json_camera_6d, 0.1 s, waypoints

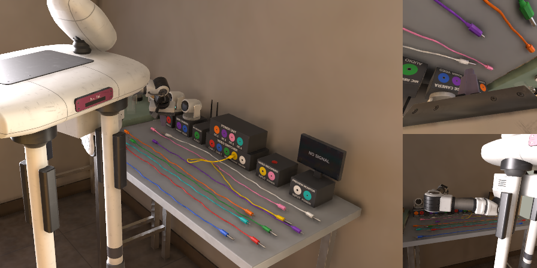R -171 -51 2117, -1 66 75, -100 -6 4, 0. Base. Camera 1729, 6 -92 -40
{"arm": {"position": [-0.171, -0.051, 2.117], "rotation": [-0.075, 0.747, -0.660, -0.997, -0.061, 0.044], "gripper": 0.000}, "base": [0.000, 0.000, 0.000]}

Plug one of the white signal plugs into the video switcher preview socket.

{"arm": {"position": [-0.163, -0.040, 2.126], "rotation": [-0.431, 0.716, -0.549, -0.884, -0.214, 0.415], "gripper": 0.000}, "base": [0.000, 0.000, 0.001]}
